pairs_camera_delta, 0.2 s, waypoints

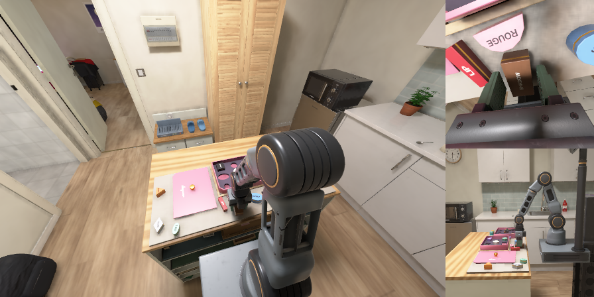R 70 259 680, 0 75 66, 98 -11 13, 50. Base. Camera 1581, 0 -75 -66

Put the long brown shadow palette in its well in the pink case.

position x=+0 y=+2 z=+2 rotation rx=+0.0 ry=-0.4 rz=-0.3 grip=-24 | base forward=+0 left=+0 turn_left=+0.0
